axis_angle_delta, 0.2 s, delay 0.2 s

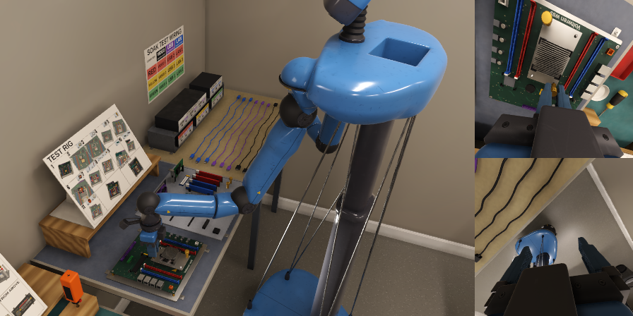R 360 -411 95, 0 0 -100, -29 -96 0, 94. L 393 558 73, 0 0 -100, -43 90 0, 13. Base. Camera -344 1247 1178, 42 -70 -58, -83 -55 5

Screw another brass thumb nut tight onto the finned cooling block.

right position: 0.0 0.0 0.0
left position: 0.0 0.0 -0.8; rotation: 0.64 -0.77 0.00 0.1; gripper: 0.0
base: 0.0 0.0 0.0
